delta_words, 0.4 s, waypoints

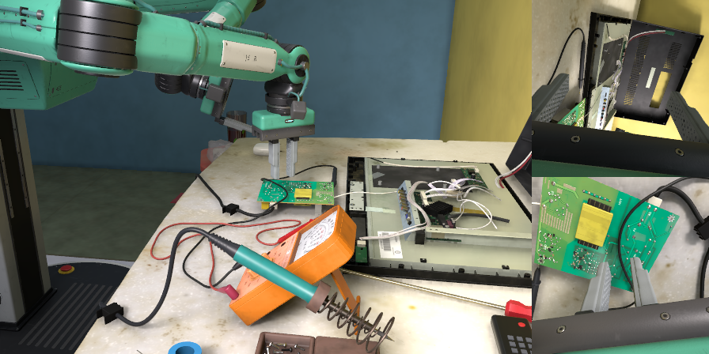R 33 352 992, 0 100 1, -91 0 -42, 23. L -15 263 1187, 94 31 -11, 31 -95 -3, 110. Camera 413, 0 35 94, 100 0 0

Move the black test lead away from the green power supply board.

R down 25 near 2 tipaway 0 close 8 L right 0
